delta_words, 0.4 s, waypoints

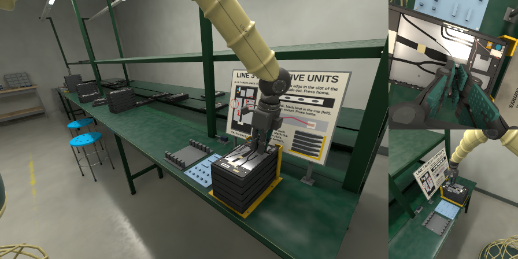R 198 341 568, -11 99 12, 74 0 67, 8. Camera 503, -4 41 91, 100 9 0

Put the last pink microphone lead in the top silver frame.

R left 2 up 8 away 12 tipaway 1 cw 3 tipleft 1 open 28
